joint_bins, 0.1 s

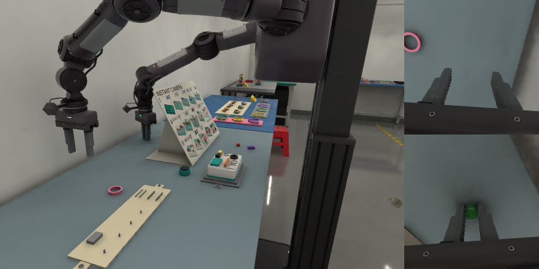R joints 77 -2 -130 29 -57 26 -108, 622 -129 16, 0 0 -100, 87 -50 0, 17. L joints 93 29 -124 59 -62 19 33, 605 288 107, 0 -1 -100, 100 0 0, 56. Torso joints 752. Base. Camera 57 851 391, 28 -91 -31, -95 -30 3

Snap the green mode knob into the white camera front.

130 130 130 132 127 126 128 0 128 128 128 128 128 128 128 129 128 128 128 128
